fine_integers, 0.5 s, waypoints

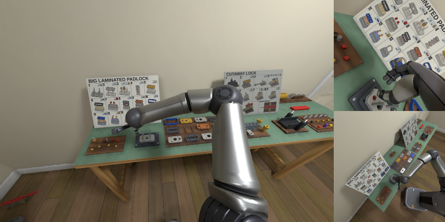R 535 -119 85, 0 3 -100, 96 -27 0, 21, tips 12 22 105, 20 55 105, 6 55 105, -8 34 55. Base. Head -32 40. Camera 122 -47 543, 65 -41 -64, -53 -85 0
53502,-11937,8459,-24899,-18832,-276,2079,1244,2151,10470,2005,5501,10542,567,5479,10534,-832,3399,5532,0,0,0,-5592,6966

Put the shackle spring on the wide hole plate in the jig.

62227,3415,5833,-16948,-26466,19,1620,1243,2542,10410,1989,5413,10528,512,5403,10568,-832,3349,5578,-8,-6,1,-5564,6966
